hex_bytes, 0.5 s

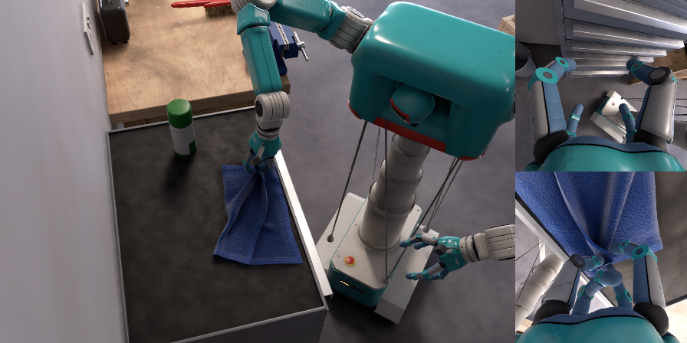R 13 1109 887, -12 99 -7, -48 1 87, 2, tips 0 -3 120, 28 0 123, 0 12 122, 18 0 80. L 389 1139 618, -73 67 15, -55 -70 44, 91, tips 0 52 123, 52 0 123, 0 -52 123, -52 0 123. Camera 2109, 0 79 62, 100 0 0

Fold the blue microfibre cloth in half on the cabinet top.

78E907899800800800FFF80080080080080080080080080080080080080080080080080080046E800800800800800800800800800800800800
